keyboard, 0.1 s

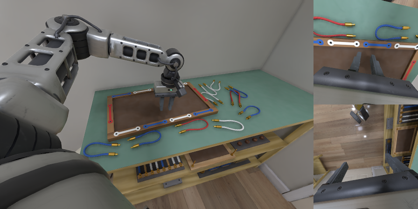R 387 243 -40, 0 100 0, -34 0 94, 110. L 39 353 382, -7 100 -3, -99 -7 -15, 28. Base. Head 35 41. Camera 1296, 0 66 75, 100 0 0

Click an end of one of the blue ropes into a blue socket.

L> a4 f1 s6 k1 e4 j1
